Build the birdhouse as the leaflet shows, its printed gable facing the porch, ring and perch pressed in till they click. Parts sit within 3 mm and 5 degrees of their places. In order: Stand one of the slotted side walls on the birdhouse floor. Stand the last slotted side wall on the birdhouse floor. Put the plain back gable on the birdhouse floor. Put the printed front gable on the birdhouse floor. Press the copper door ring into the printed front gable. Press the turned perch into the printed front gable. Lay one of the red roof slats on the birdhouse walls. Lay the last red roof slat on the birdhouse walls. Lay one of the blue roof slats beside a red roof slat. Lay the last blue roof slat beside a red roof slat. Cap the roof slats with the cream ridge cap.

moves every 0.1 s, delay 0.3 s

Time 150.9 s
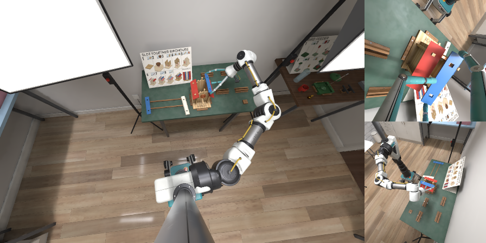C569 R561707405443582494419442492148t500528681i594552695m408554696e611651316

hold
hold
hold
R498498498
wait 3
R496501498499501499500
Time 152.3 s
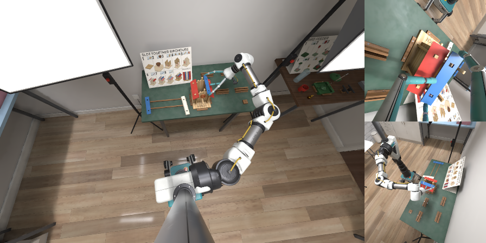C569 R560711404444582494418443493148t500528681i594552695m408554696e611653316

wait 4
R498499498
R497500498
R497501498
R496502498
R496503498
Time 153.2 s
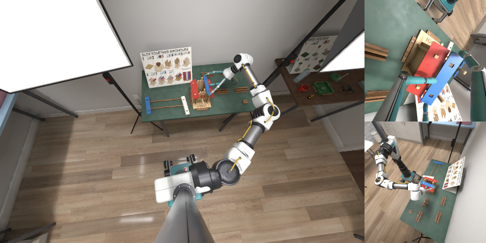C569 R559712404444583494418444493148t500528681i594552695m408554696e611653316

R495503498
R495503499
R496502499
hold
R499500498
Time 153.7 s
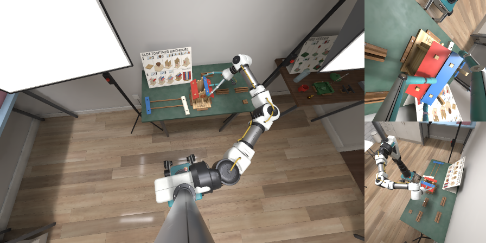C569 R558713404444583494418444493148t500528681i594552695m408554696e611654316

R499499498
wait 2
Ri508505496m492504496
Ri512507493m488507493
Ri516509490m485509491
Ri503502498m496502498
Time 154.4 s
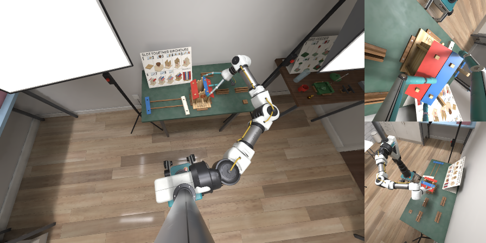C569 R557714404444583494418444493148t500528681i594552695m408554696e611654316

Ri495499502m504497502
Ri491497505
Rm504497502
hold
hold
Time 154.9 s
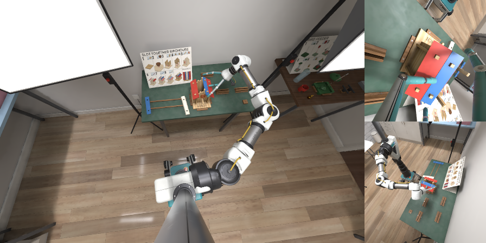C569 R557714404444583494418444493162t500528681i602558690m399559691e611654316

R506489499
R512479500e497491503
R516473500500500500500
R515475500
R511483499
hold
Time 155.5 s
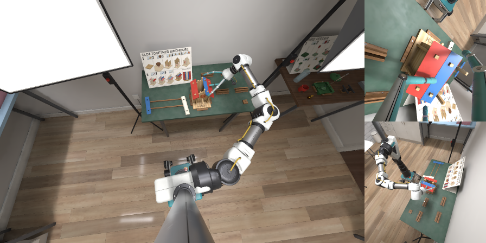C569 R559712404444583494418444493158t500528681i599557692m401557692e611653316

hold
hold
hold
Rt500485509i494497503m506496503
Rt500478513i488493505m513492506
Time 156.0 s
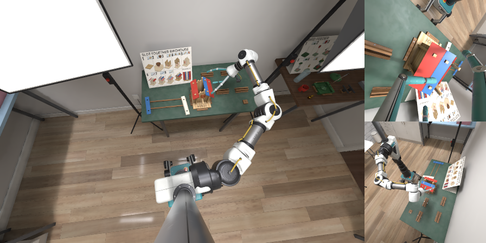C569 R563705405444582494418443493158t500528681i599557692m401557692e611650316

Rt500477512i482490508m519489508
Rt500480508i477487509m523487509
Rt500482505i476487508m523486508
Rt500483503i477487506m524486506
Rt500484502i483490503m518490503
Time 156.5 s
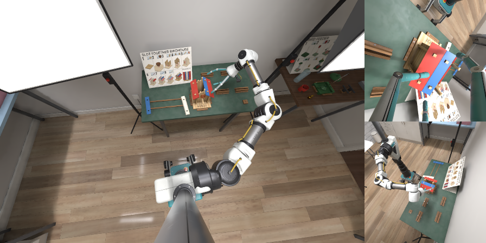C569 R563705405444583494418444493111t500501695i581546700m421546700e611650316

Rt500484502i487492501m512493501
Rt500483501i491494499m509495499
Rt500484501i492495499m508496499
Rt500489499i492496498m507496498
Rt500494500i492496498m507496498
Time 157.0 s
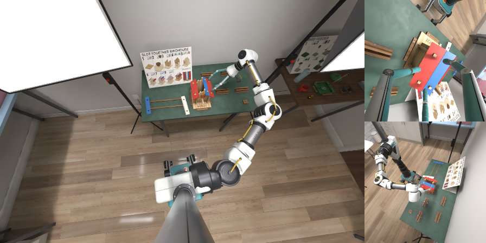C569 R563705405444583494418444493085t500473700i552530706m448530706e611650316

Ri492496498m507496498
Ri493496497m507496497
R496491498t500503500i510505496m490505496
R491478497500500499500i507504497m493504497
R478468495500500498500i502501498m498501498
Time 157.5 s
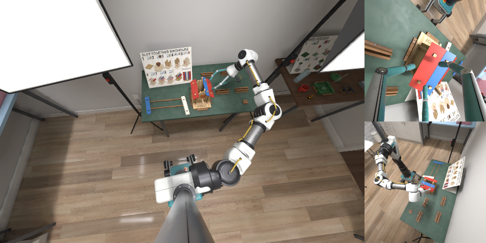C569 R563705405444583494418444493076t500462700i541524703m459524703e611650316

R460465491501499495500i490495499m510495499
R444471488501498493500i490494500m510494500e491486505
R432480485502498492500i490494500m510494500e489487508
R428488484501498492500t500504499i496497500m504497500e483489513
R426495483501499492500t500517496i480489496m520489496e481493514
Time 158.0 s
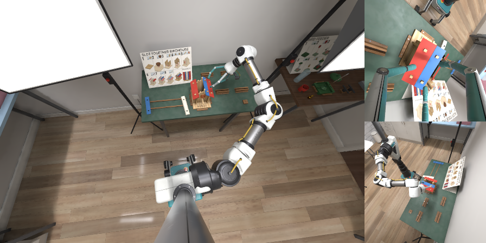C569 R556697403447584494416446493074t500465700i541524699m459524699e610647316

R426496484501498492500t500499500i497498500m503498500e475494518
R426498484502498492500i499500501m501500501e471491519
R426497484502498492500
R426497484502498492500
R426499483502499491500
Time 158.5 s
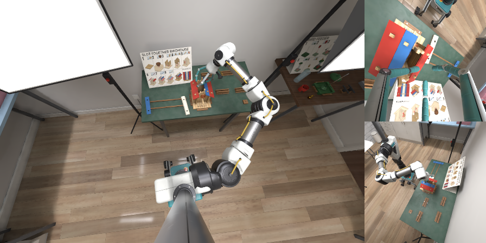C569 R528693397457590494410457490047t500471698i526515698m474515698e604642321

R426499484502499491500e451490523
R426498484502498492500e448488521
R426497484502498492500e444488519
R426498484501498492500e438487517
R426498483501498492500
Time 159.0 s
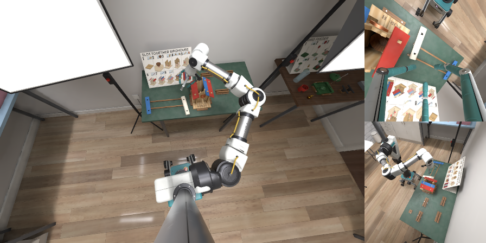C569 R499694392469595496406469487057t500465699i530518700m470518700e588639330

R426500484502499491500
R427502484502499491500
R427506484502499492500e425494503
R428511483502498492500
R429517484502498492500
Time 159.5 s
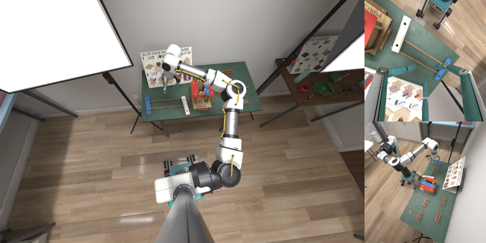C569 R467693386482598497403482484057t500465699i530518700m470518700e557632337

R431524484502498492500
R436533486502499493500
R442541487502499494500e428523484
R451550489502499495500e437526482
R460557490502499496500
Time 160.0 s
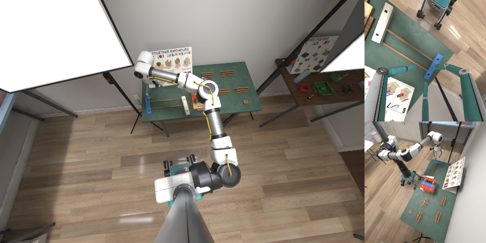C569 R443700381493600498402492481057t500465699i530518700m470518700e531633336

R470561492502499497500
R479562494
R487556496501499499500
R493546497501500499500
R497531498
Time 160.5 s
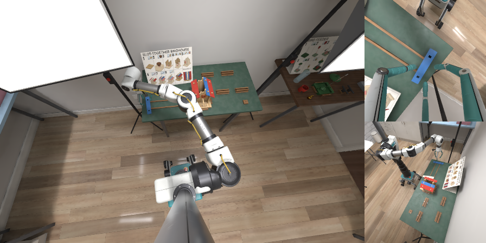C569 R426722377500600499402499480057t500465699i530518700m470518700e507644330

R499517498
hold
hold
hold
hold
